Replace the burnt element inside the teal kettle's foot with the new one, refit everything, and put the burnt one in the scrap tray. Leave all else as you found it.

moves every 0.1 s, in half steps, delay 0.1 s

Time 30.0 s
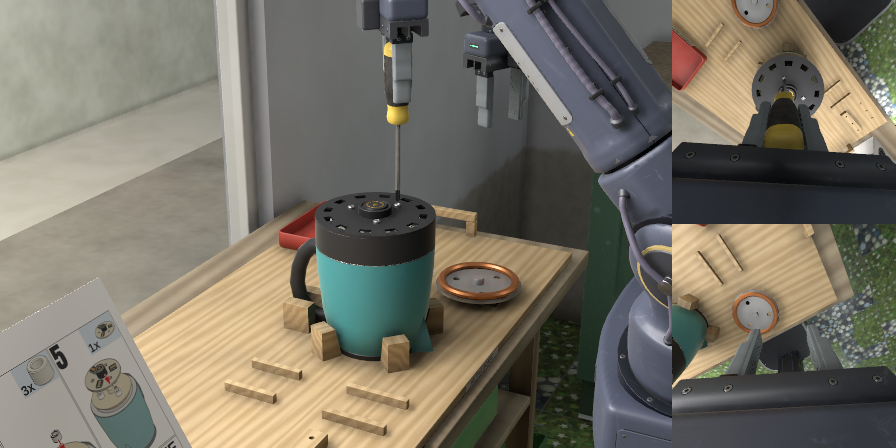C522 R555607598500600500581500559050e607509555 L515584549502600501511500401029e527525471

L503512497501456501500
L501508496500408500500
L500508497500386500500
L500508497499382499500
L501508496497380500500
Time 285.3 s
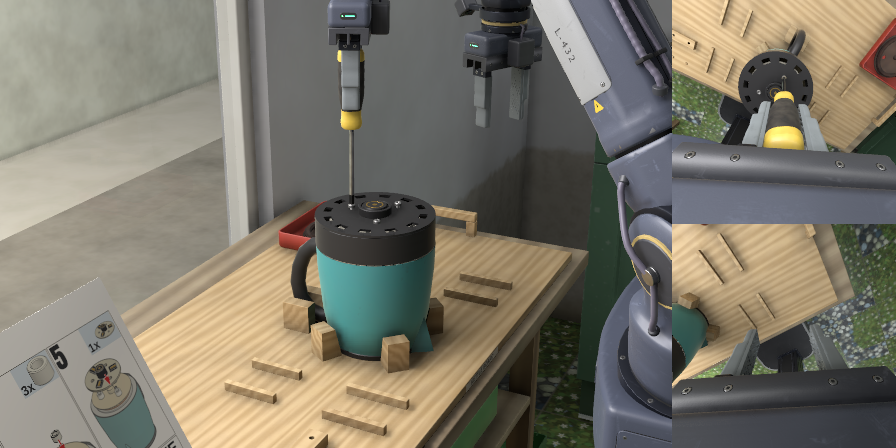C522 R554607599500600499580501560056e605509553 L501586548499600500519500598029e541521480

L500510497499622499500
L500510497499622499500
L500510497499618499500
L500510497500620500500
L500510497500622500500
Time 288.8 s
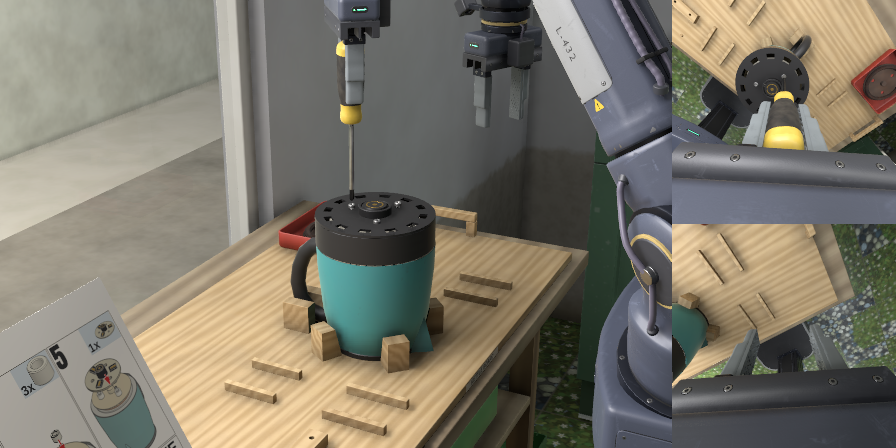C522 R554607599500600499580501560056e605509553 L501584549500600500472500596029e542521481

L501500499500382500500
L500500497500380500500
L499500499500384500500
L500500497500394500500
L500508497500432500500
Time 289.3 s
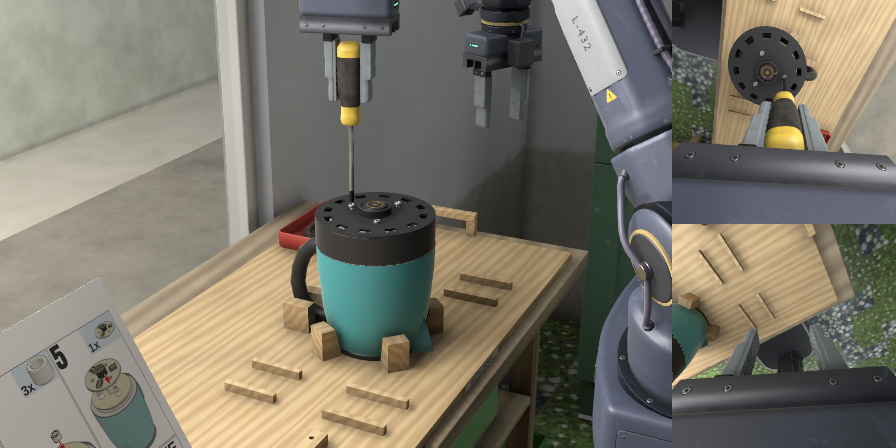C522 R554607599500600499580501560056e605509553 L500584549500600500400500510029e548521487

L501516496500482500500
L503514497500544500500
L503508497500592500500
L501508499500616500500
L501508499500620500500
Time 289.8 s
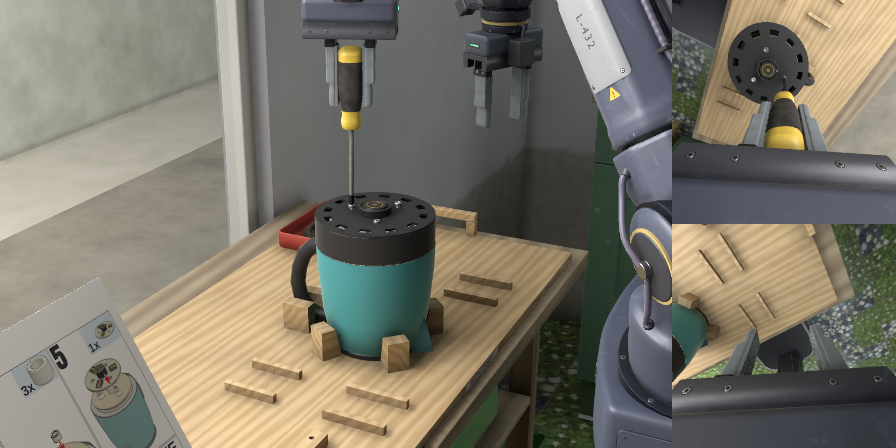C522 R554607598500600499580501560056e605509553 L501586549499600500406499533029e546521485

L503508497500620500500
L501508496500620500500
L501508496500622500500
L501508496499620499500
L500508497499620499500
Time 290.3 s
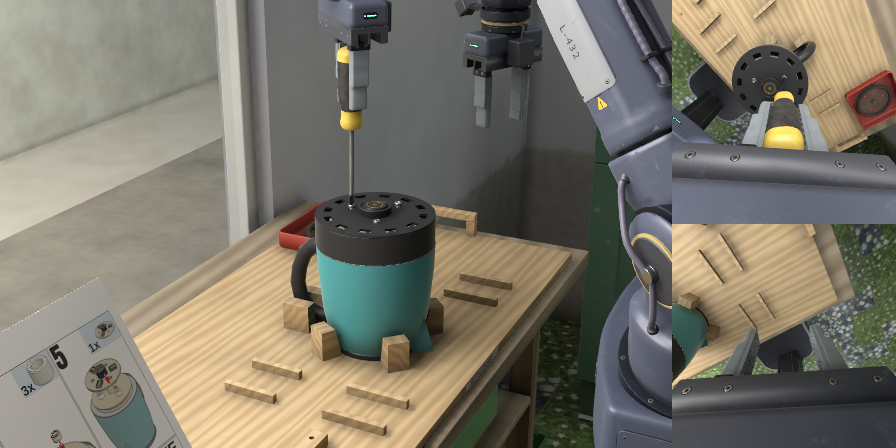C522 R554607598500600499580501560056e605509553 L501586548499600500476500597029e542521482

L500508497500618497500
L501508496501620499500
L501510496500620500500
L501510496500622500500
L500510497499620499500
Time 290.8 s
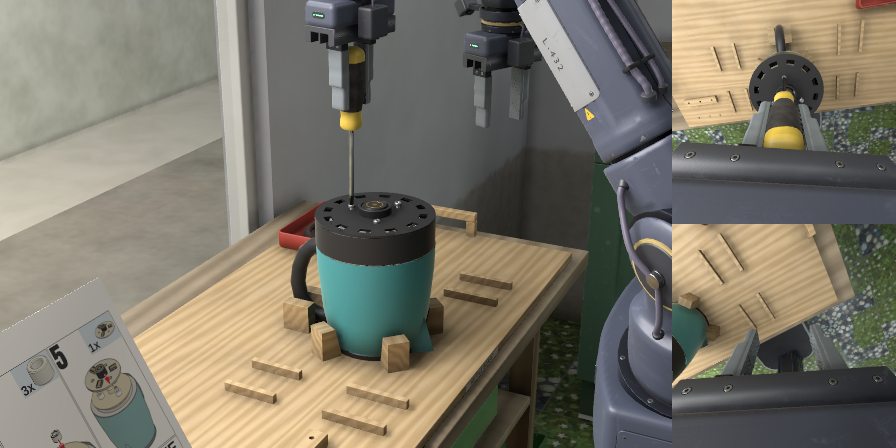C522 R554606598500600500580501560056e605509553 L501586548499600500575500566029e536522478

L500510497499622499500
L500510497499620499500
L500510497499620499500
L500510497499620499500
L500510497499620499500
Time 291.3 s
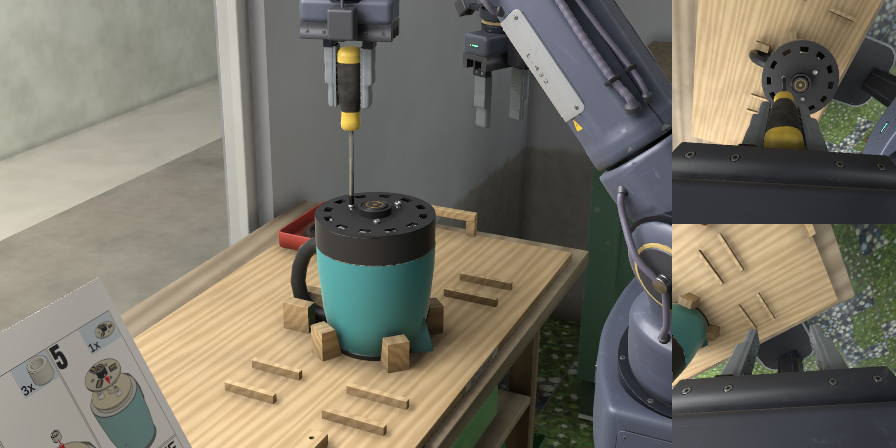C522 R554607598500600500580501560056e605509553 L500586548500600500593501464029e531525476

L500510497500620500500
L500510497499622499500
L501510499499612499500
L501510499499572499500
L500510497500528500500
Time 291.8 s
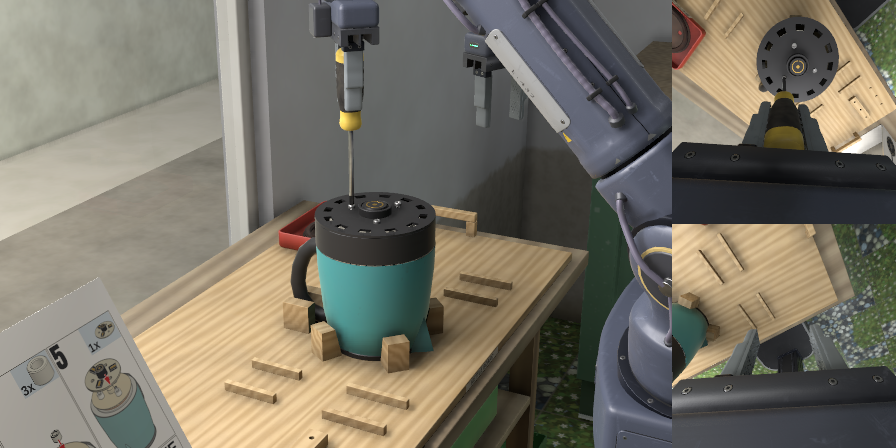C522 R554607598500600499580501560056e605509553 L500586548500600500513500401029e526528474

hold
hold
L500492497
L500476497500494500500
L503476497500452500500
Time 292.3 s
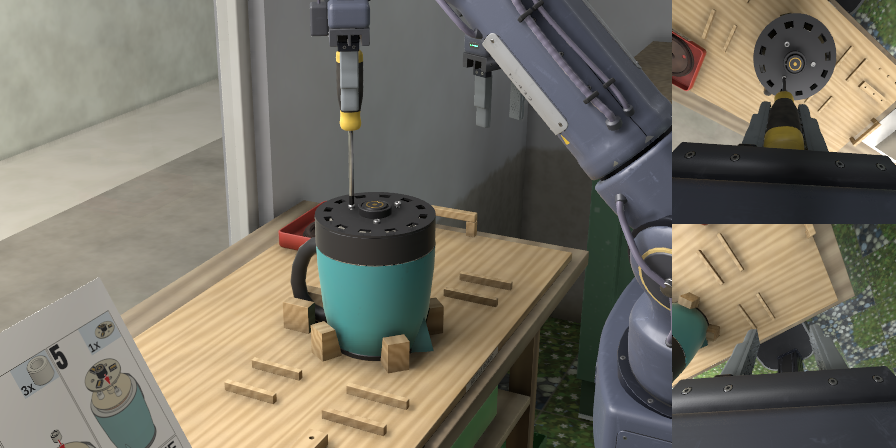C522 R554607599500600499580501560056e605509553 L500585548500600500502500400029e525528474

L504490496500408500500
L503498497500388500500
L503500497500386500500
L503500497500382500500
L503500497500382500500
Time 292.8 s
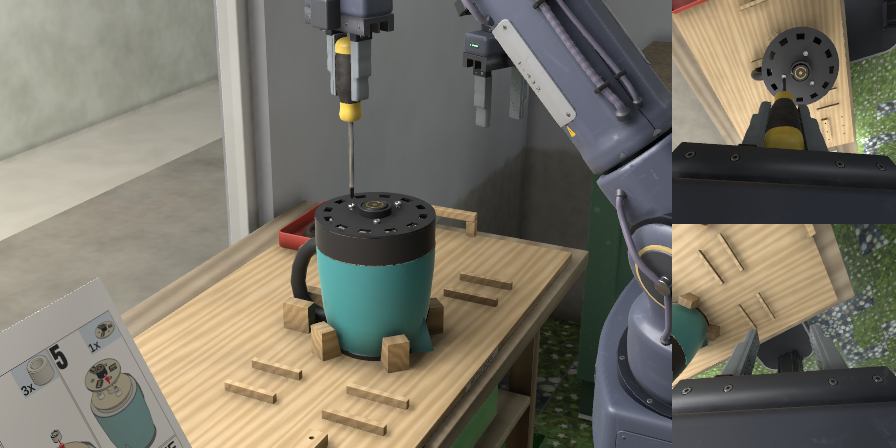C522 R554606599500600499580501560056e605509553 L500583548500600500578500438029e530525475

L503500497500380500500
L503500497500382500500e513494507
L504498498500382500500
L503500497500384500500
L503500500500382500500
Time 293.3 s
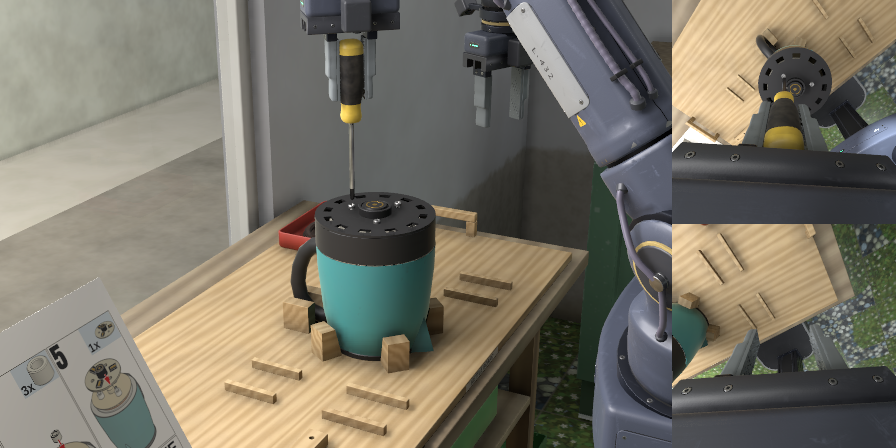C522 R554606598500600499580501560056e605509553 L501583548500600500591500541029e535522477

L501500499500382500500
L501500499500384500500
L501500499500384500500
L503500500501384501500
L501500499501384501500
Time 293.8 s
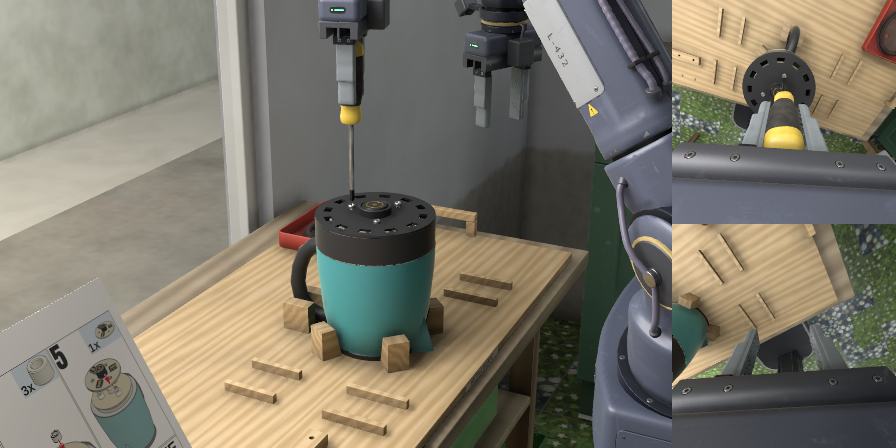C522 R554607599500600499580501560056e605509553 L501584548500600500515500599029e539521480

L501498499500382500500
L501498499500382500500
L500500500500382500500
L500500497500384500500
L500500497500382500500
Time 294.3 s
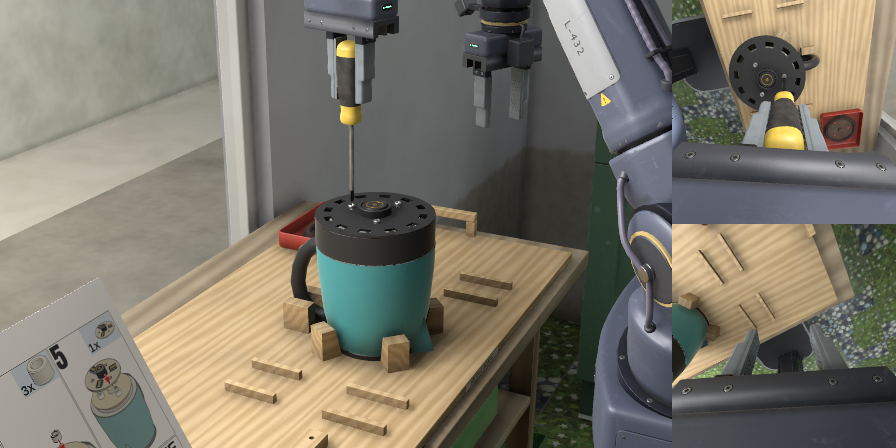C522 R554607599500600499580501560056e605509553 L501584549500600500413500550029e546521485

L500502497500390500500
L500510497500432500500
L501516499500484500500
L503512497500544500500
L503508497500592500500
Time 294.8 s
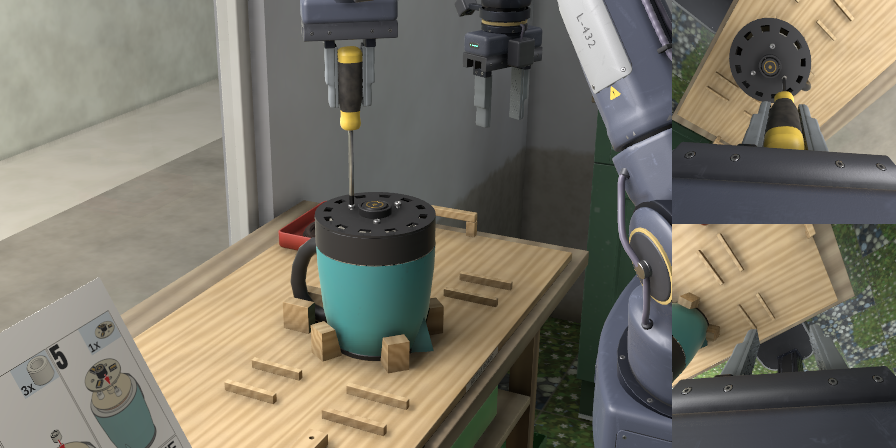C522 R554606599500600499580501560056e605509553 L500586549500600500400500491029e548521487

L503508497500616500500
L503508497500618500500
L501508496500622500500
L501508496500620497500
L500508497499620499500
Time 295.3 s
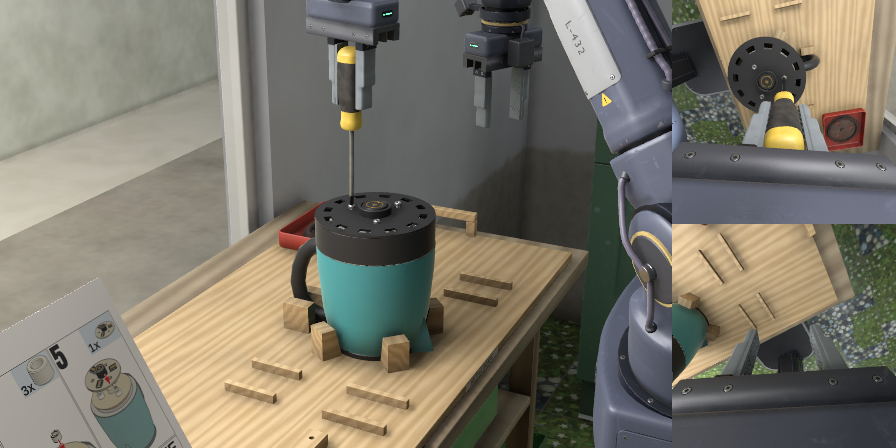C522 R554607598500600499580501560056e605509553 L501586549499600500437500577029e544520483

L503508497500620500500
L501508496500620500500
L501508496501620499500
L500508497499620499500
L500508497499620499500
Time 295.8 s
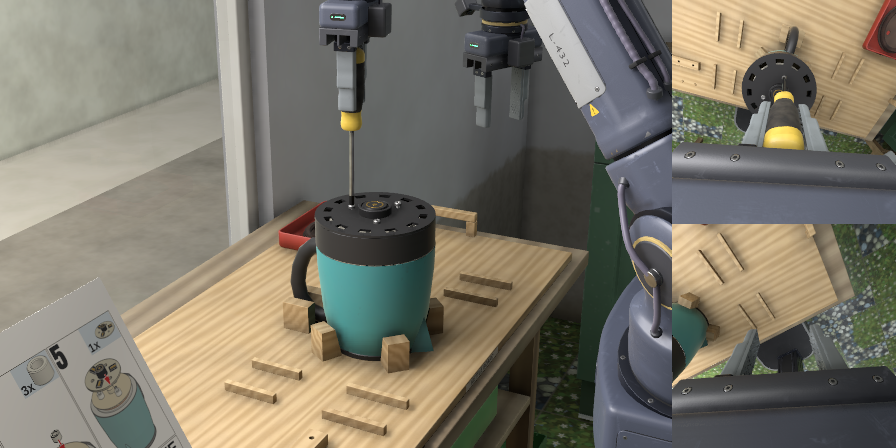C522 R554607598500600499580501560056e605509553 L501586548499600500540500592029e538521479

L500508497499622499500
L501508496500620500500
L501508496500618500500
L500508497499618499500
L500508497499622499500
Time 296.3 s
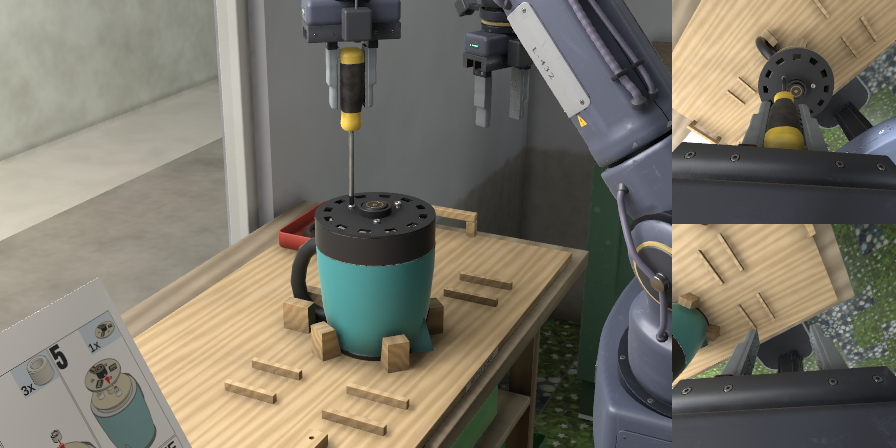C522 R554607598500600500580501560056e605509553 L501586548499600501600501507029e533523476

L500508497499620499500
L500508497499620499500
L500510497499622499500
L500510497500622500500e470522494
L500510497500612500500
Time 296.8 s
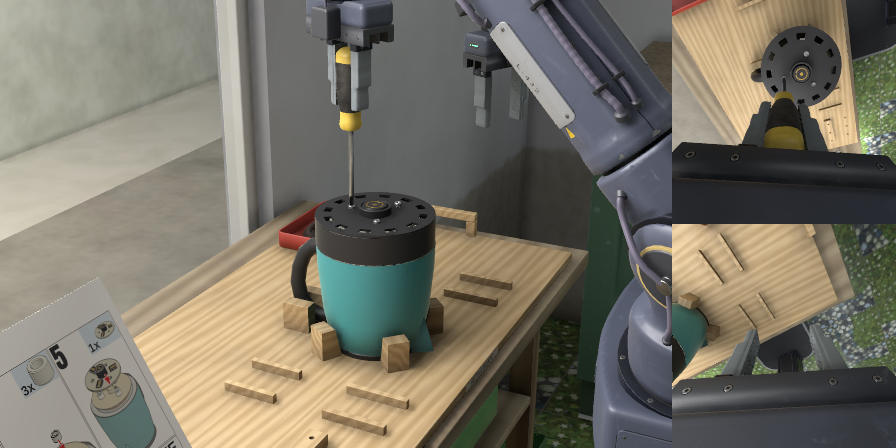C522 R554607599500600499580501560056e605509553 L500586548500600500552500415029e527527474

L500508497499572499500
L500508497499528499500
hold
L501508496500502500500
hold
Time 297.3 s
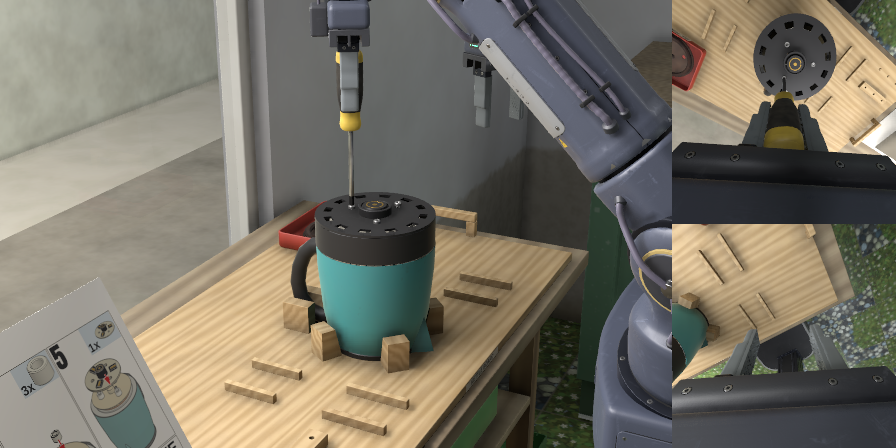C522 R554606599500600500580501560056e605509553 L500586548500600500501500400029e524529474

hold
L501492499
L501478499499494499500
L503478497500452500500
L501490496500408500500
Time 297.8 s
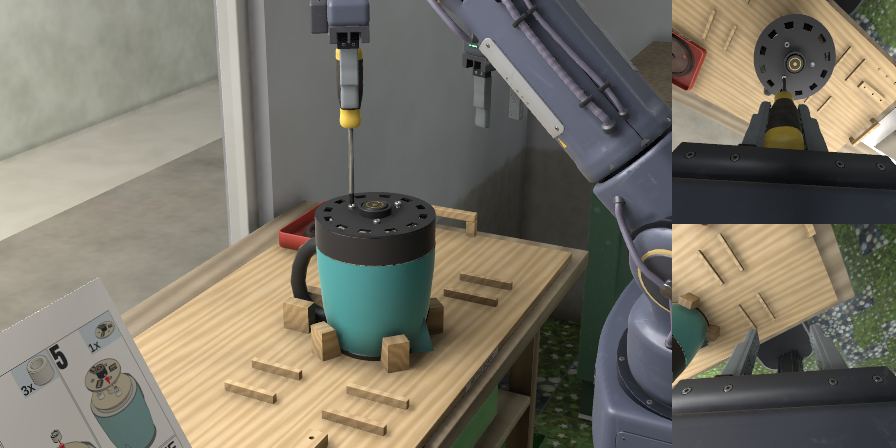C522 R554607599500600499580501560056e605509553 L500584549501600500503500400029e524529474

L501498496500388500500
L503500497500384500500
L504500498500382500500
L503500497500382500500
L503500497500382500500
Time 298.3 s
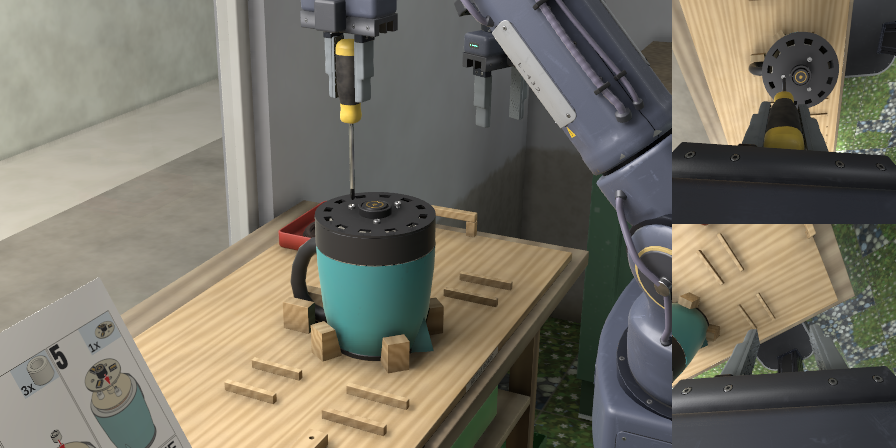C522 R554606598500600499580501560056e605509553 L500583548501600500585500447029e529526475

L503498497500384500500
L503498497500384500500
L503500500500382500500
L503500500500384500500
L501500499500382500500
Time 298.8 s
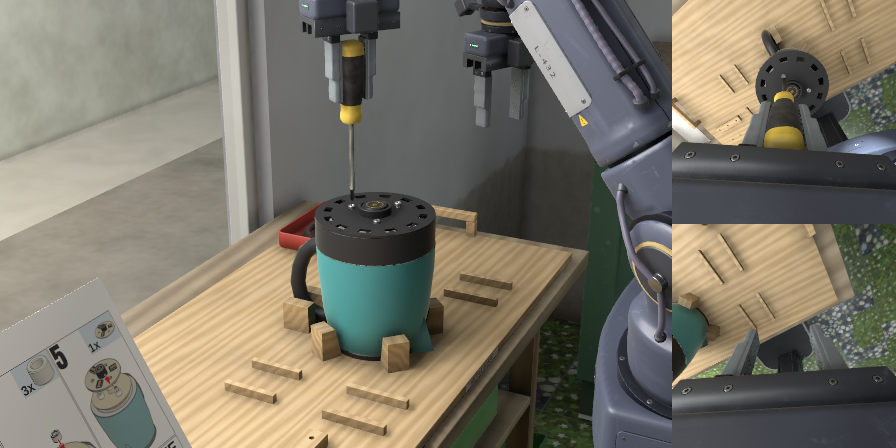C522 R554606598500600500580501560056e605509553 L501584548500600501586500551029e535523477

L501500499500382500500
L501500499500380500500
L501500499500384500500
L501500499500384500500
L501500499500382500500
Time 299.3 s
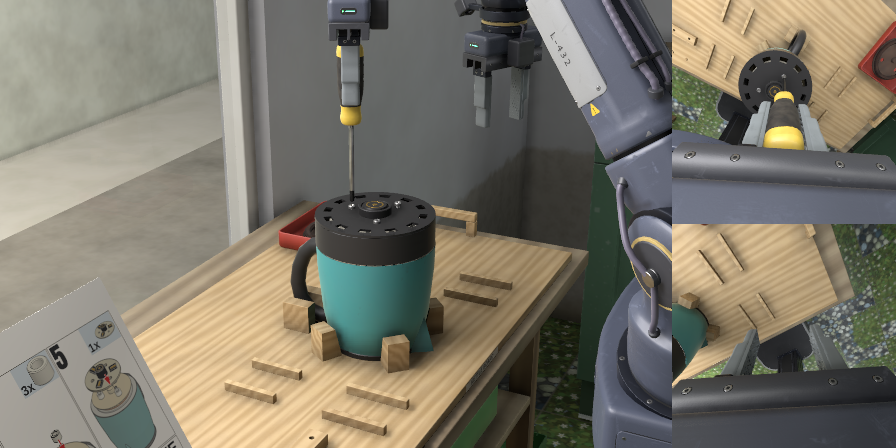C522 R554607599500600499580501560056e605509553 L501584549500600500484500599029e541521481

L501500499500382500500
L501498499500382500500
L501498499501384501500
L500500497499384501500
L500502497500390500500
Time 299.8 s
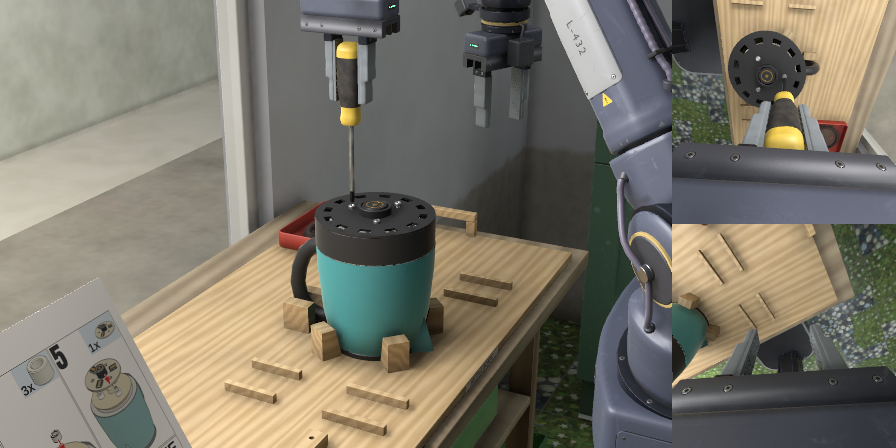C522 R554607599500600499580501560056e605509553 L501584549500600500409500540029e546521485

L501510499500432500500
L500516497
L500512497500496500500
hold
hold
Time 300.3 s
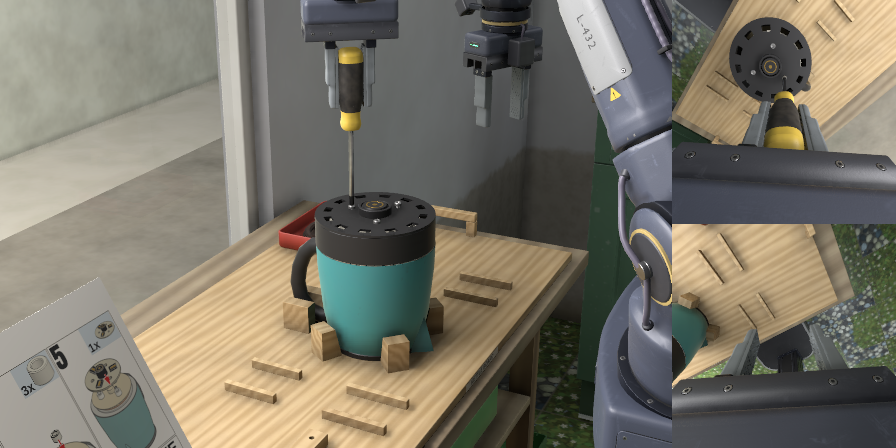C522 R555606598500600500580501560056e605509553 L500586549500600500401500489029e548521487

L501510499500550500500
L503510497500598500500
L503510497500618500500
L501510496500620500500
L501510496500620500500
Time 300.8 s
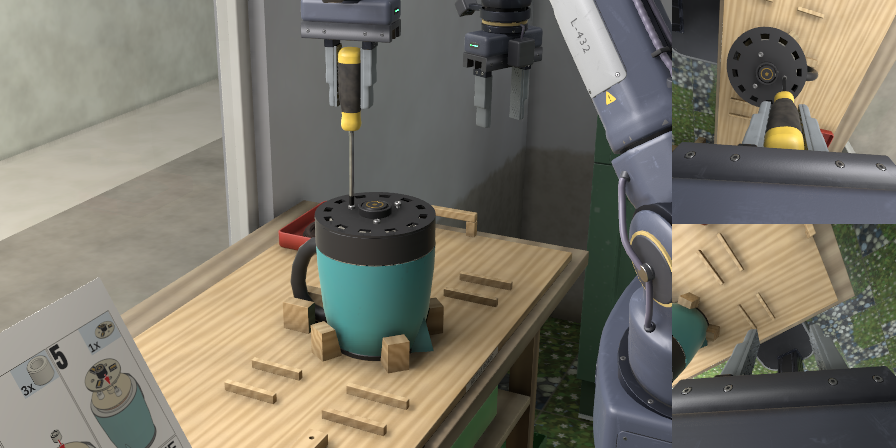C522 R554607598500600499580501560056e605509553 L501586549499600499410500543029e546521485

L500510497500622500500
L500510497500620500500
L500510497500620500500
L500510497500618500500
L500510497500620500500
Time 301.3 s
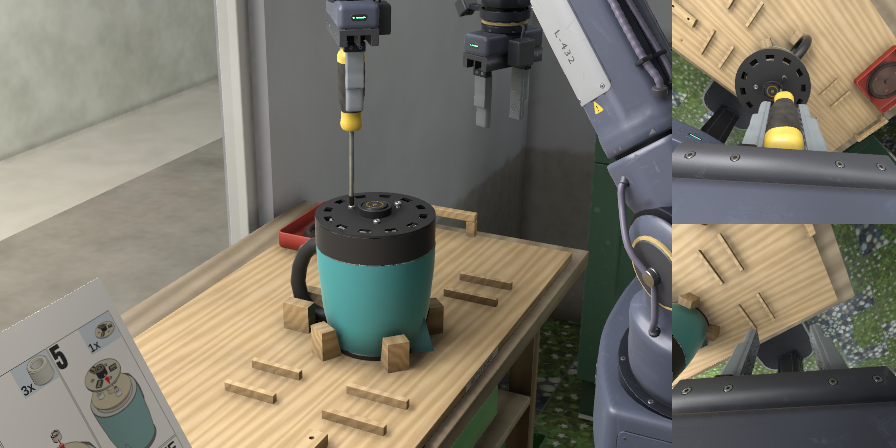C522 R554607598500600500580501560056e605509553 L501586548499600500508500600029e539522480

L500510497500620500500e468508484
L500510497500620500500
L500510497501618499500
L500510497501622499500
L500510497500620500500
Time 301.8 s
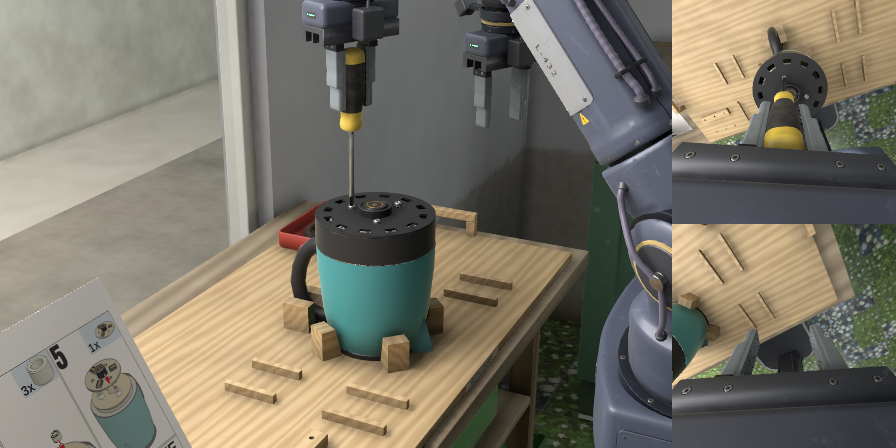C522 R554607598500600499580501560056e605509553 L501586548499600500588500548029e534523477

L501510499500618500500
L501510499499620499500
L501510499499618499500
L500510497499622499500
L500510497500618497500
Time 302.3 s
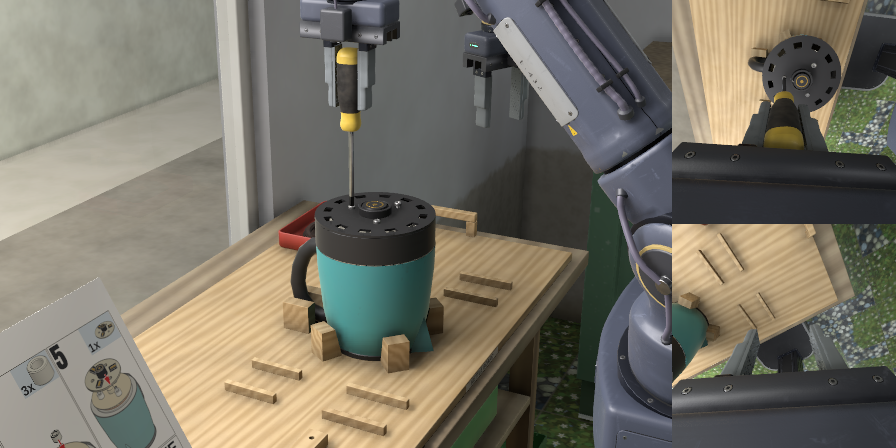C522 R554607598500600499580501560056e605509553 L500586548499600500583501444029e528526475

L500510497499620499500
L501510499500614500500
L501510499499570499500
L500510497499526499500
hold
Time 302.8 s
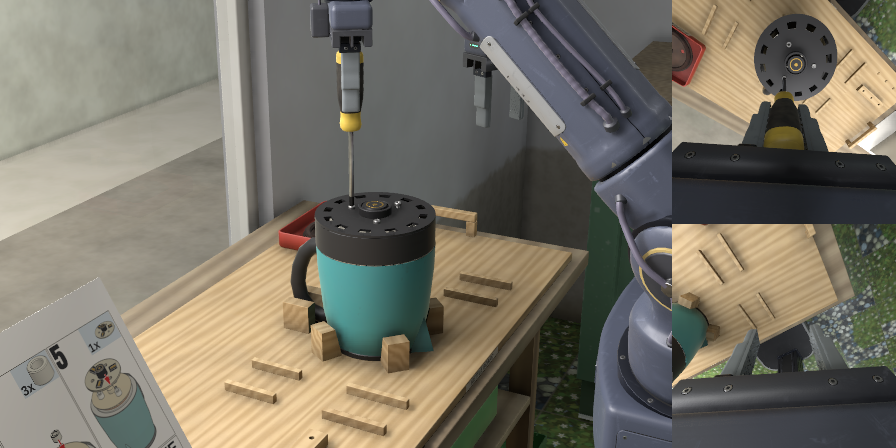C522 R554606598500600500580501560056e605509553 L500586549500600500504500400029e524529474

hold
L503492497500502500500
L503478497500494500500
L501476496500452500500
L501490496500408500500
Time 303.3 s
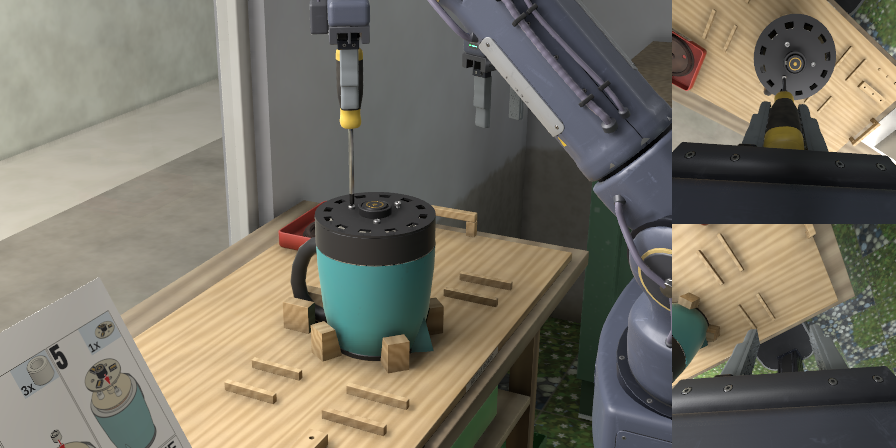C522 R554607599500600499580501560056e605509553 L500584549500600500503500400029e524529474

L503498497500388500500
L503500497500386500500
L503500497500386500500
L503500497500382500500
L503500497500382500500
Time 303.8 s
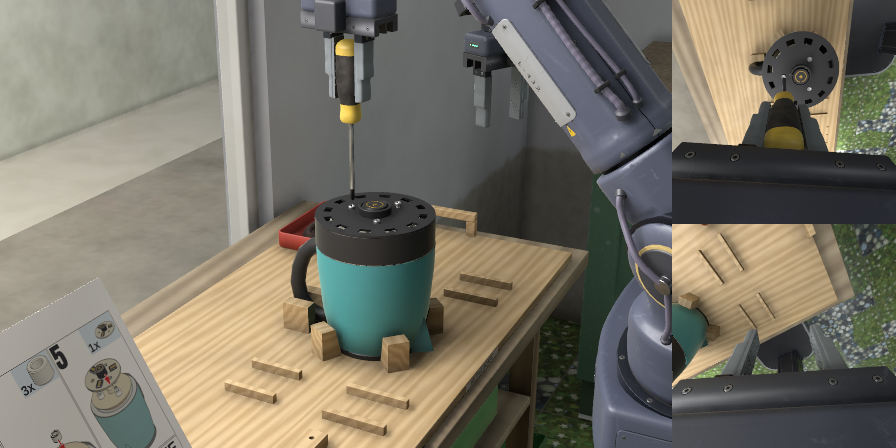C522 R554606599500600499580501560056e605509553 L500584548500600500584500446029e529525475

L503500497500382500500
L504498498500382500500e514494508
L504498498500382500500
L501500499500382500500
L503500500500382500500
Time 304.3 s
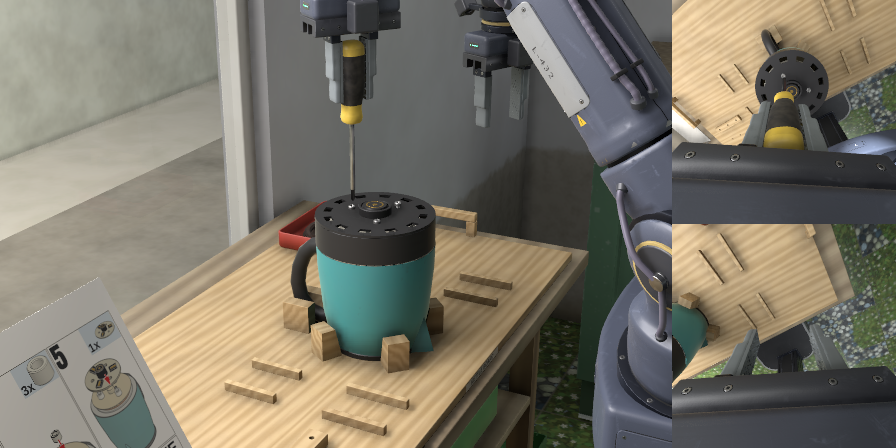C522 R554607599500600499580501560056e605509553 L501584548500600500586500551029e534523477

L503500500500382500500
L501500499500384500500
L501500499500384500500
L501500499500384500500
L501500499500380500500
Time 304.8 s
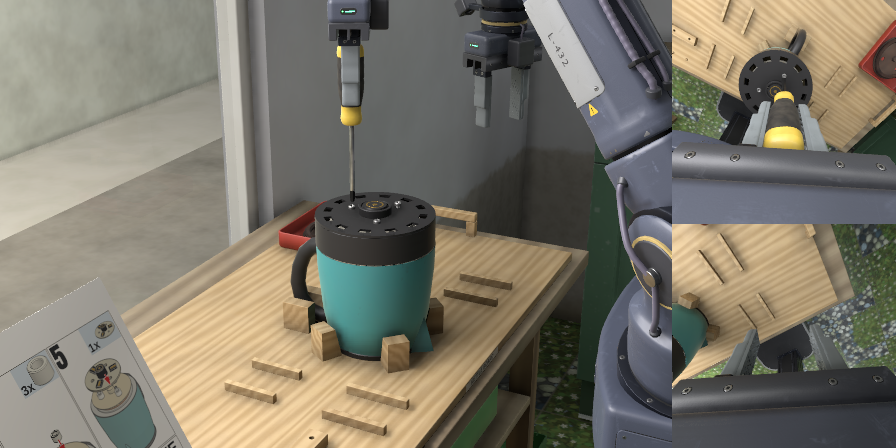C522 R554607599500600499580501560056e605509553 L501584549500600500495500600029e539521480

L500500500500386500500
L499498499499386501500
L500500497499384501500
L500500497501382501500
L500502497501392501500
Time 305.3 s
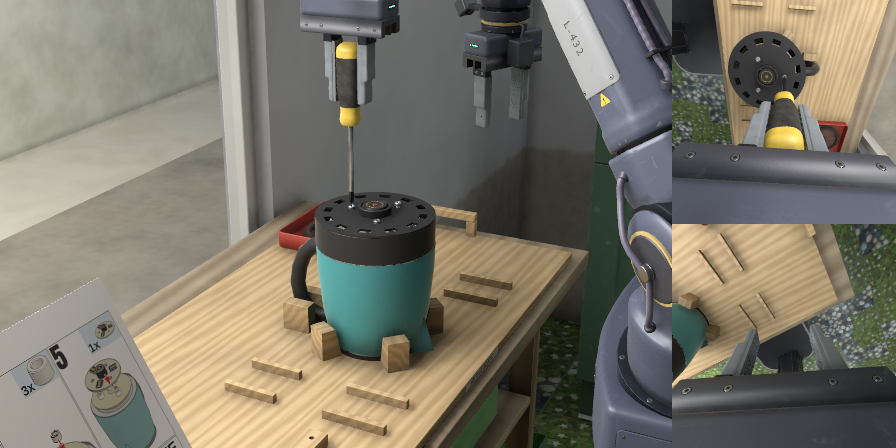C522 R554607599500600499580501560056e605509553 L500585549500600499408501540029e545521485

L501510496500430500500
L503520497
L501514499
hold
hold
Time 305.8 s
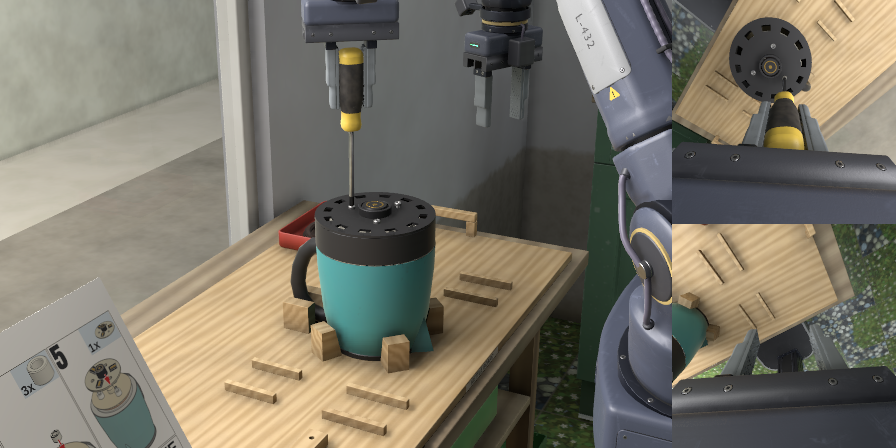C522 R555606598500600500580501560056e605509553 L501586549500600500401500489029e548520486

hold
L501512499500528500500
L501512499500556500500
L501512499500570500500
L500512497500572500500
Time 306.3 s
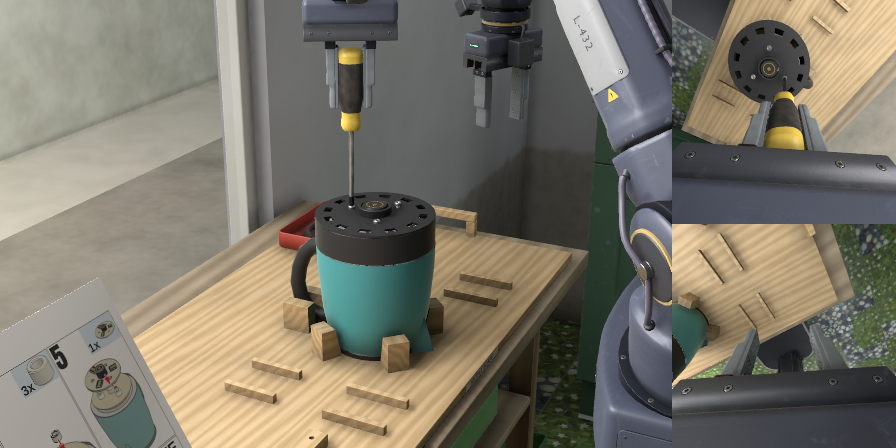C522 R554607598500600499580501560056e605509553 L501586549500600499400500508029e547521486

L501512496500572500500
L500512497501570499500
L500512497500570500500
L501512499500572500500
L503512497500568500500
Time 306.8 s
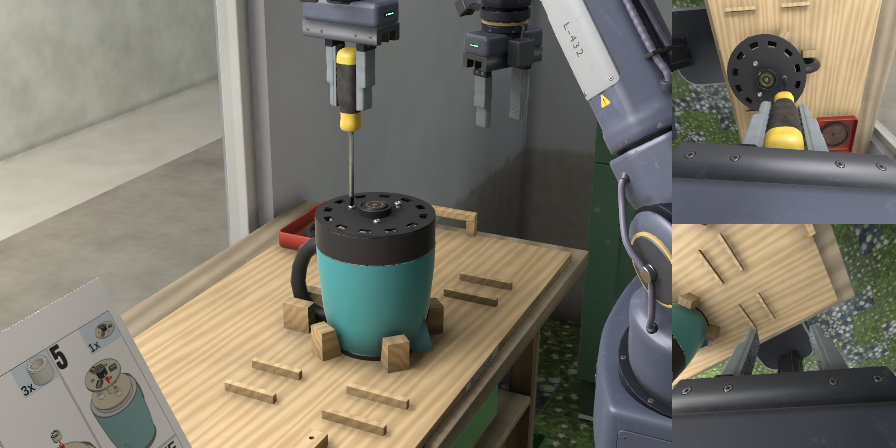C522 R554607598500600500580501560056e605509553 L501586549499600499429500570029e543521483

L503512497500570500500
L501512496501572499500
L500512497501570499500
L501512499500570500500
L501512499500570500500
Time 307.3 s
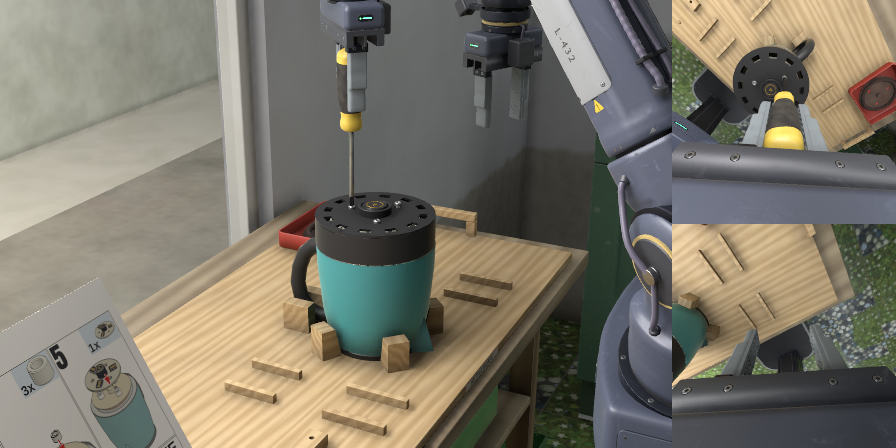C522 R554607598500600500580501560056e605509553 L501586548499600500478500598029e540521481

L501512496499570499500
L501512496499572499500
L501512496500570500500
L501512496500570500500
L501512499499554499500
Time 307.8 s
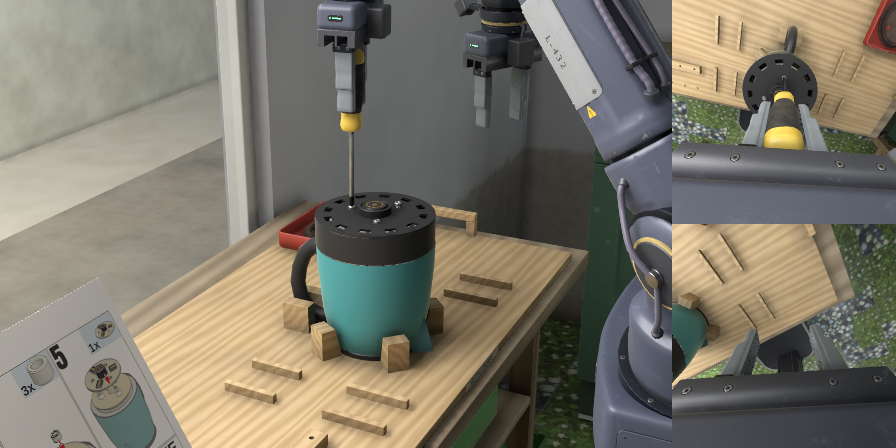C522 R554607599500600499580501560056e605509553 L501586548499600500539500592029e537522479

L501512499499536499500
L501512499499528499500
L501498499500498500500
hold
hold
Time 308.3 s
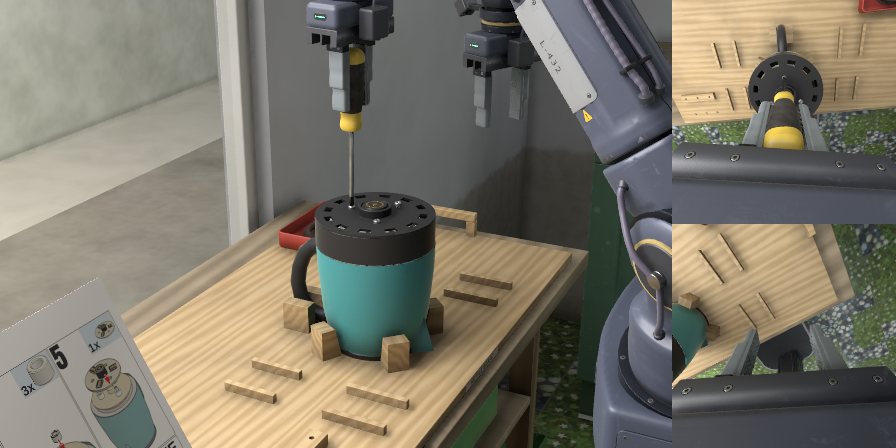C522 R554607598500600499580501560056e605509553 L501586548499600500561501579029e536522478

hold
hold
L501484499
L501470499500494500500
L504474498500458500500
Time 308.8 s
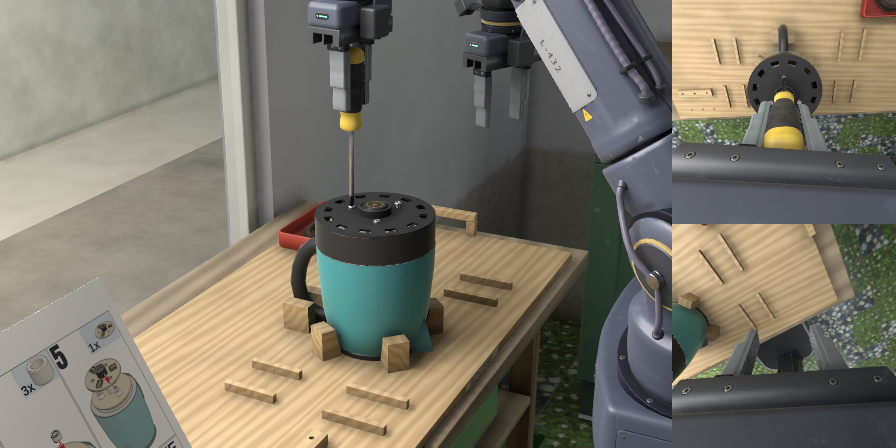C522 R554606599500600499580501560056e605509553 L501584548499600500559501581029e537522478

L508486497500420500500
L517494497500400500500
L528496499500396500500
L537498499500396500500
L541498500501398501500
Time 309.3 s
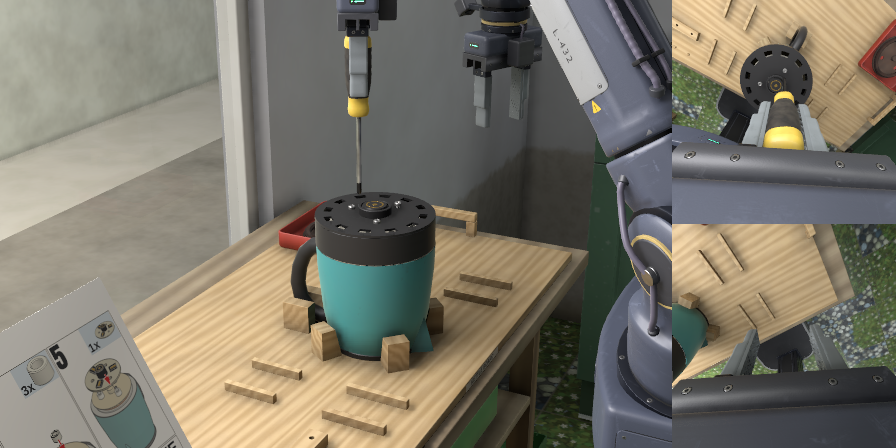C522 R554606599500600499580501560056e605509553 L504582549500600499494501600029e542520480

L542498499501396501500
L538498497500398500500
L530500498500396500500
L521500498500396500500
L511500497500398500500
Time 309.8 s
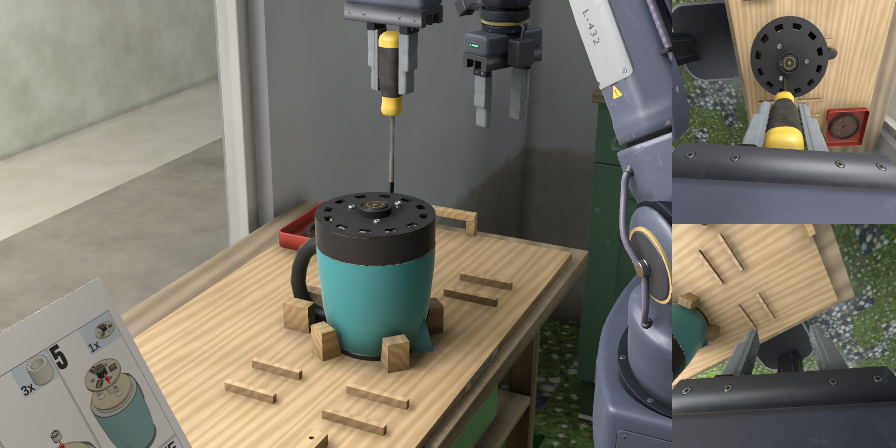C522 R554607599500600499580501560056e605509553 L514582549500600499414500552029e551516481

L503502497500404500500
L501502499500440500500
L501500499500478500500
hold
hold
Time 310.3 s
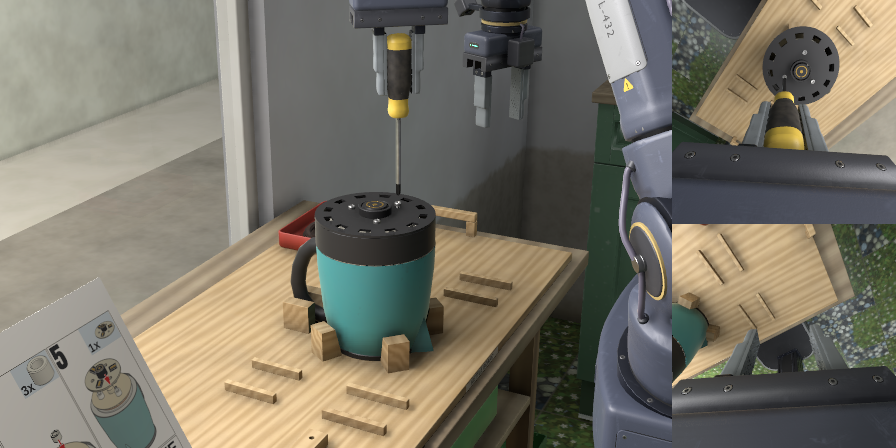C522 R554607599500600499580501560056e605509553 L515582549501600499401501489029e556516483

L500504497
L501510499501500501500
L501518499
L503522497501508501500
L501516496500550500500
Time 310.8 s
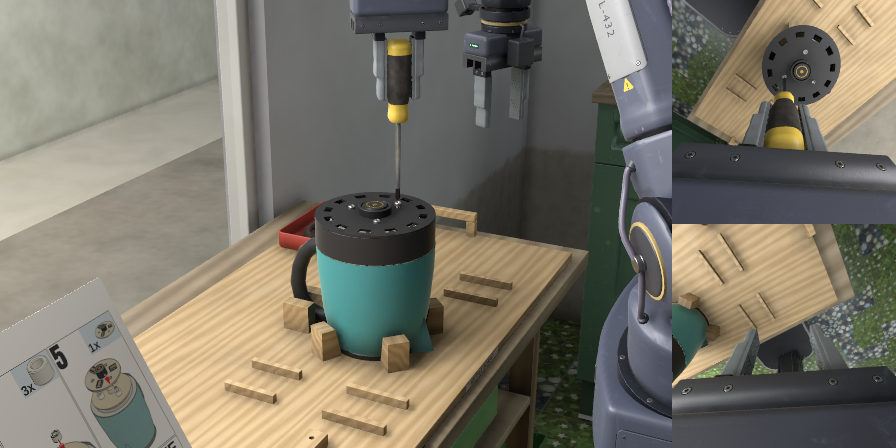C522 R554607599500600499580501560056e605509553 L515585549500600500401500489029e556516483

L501510496500592500500
L500510497499614499500
L501510496499618499500
L501510496500618500500
L501510496500620500500
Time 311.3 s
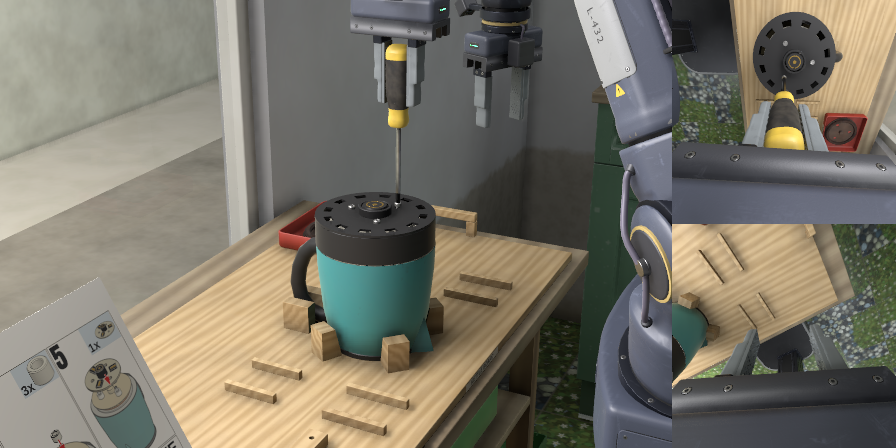C522 R554607599500600499580501560056e605509553 L515585549500600500429500570029e550516479

L501510496500620500500
L501510496500618500500
L501510496500618500500
L498510496499618499500
L498510496499620499500
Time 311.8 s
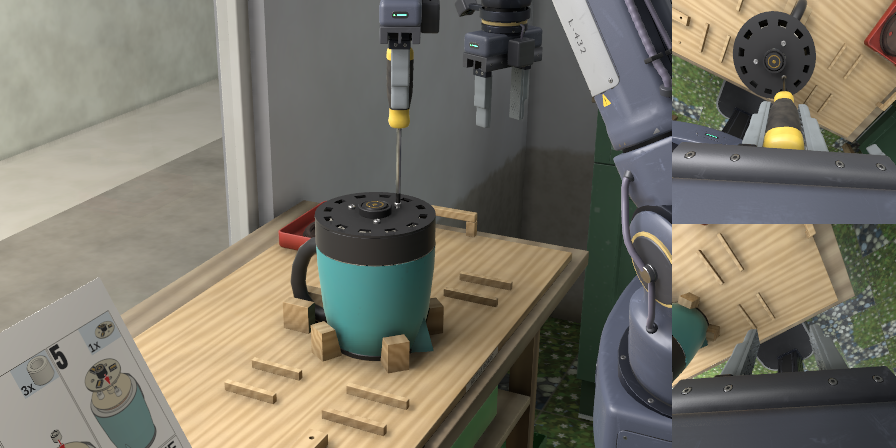C522 R554607598500600500580501560056e605509553 L516585549499600500530500595029e543517476

L498510496500620500500
L500510497500618500500
L500508497500616500500
L500508497500616500500
L500508497500618500500
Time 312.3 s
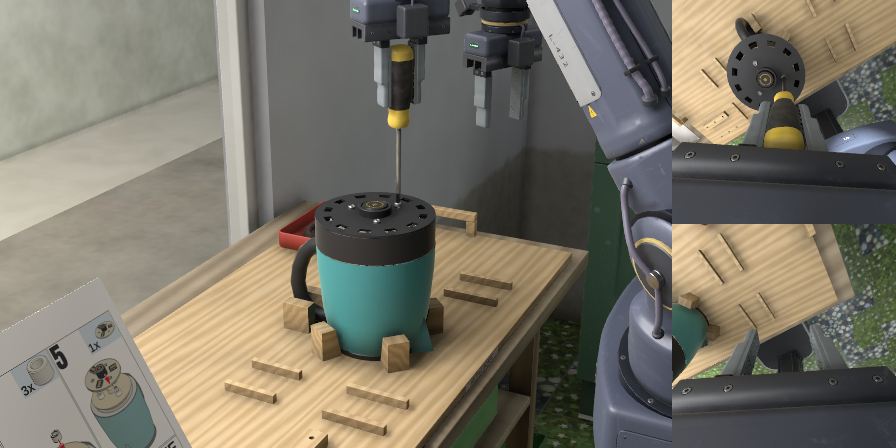C522 R554607598500600500580501560056e605509553 L515586548500600500596500527029e538519474

L500508497500618500500
L499508499500620500500
L499508499500620500500
L499508499500618500500
L500508497500616500500
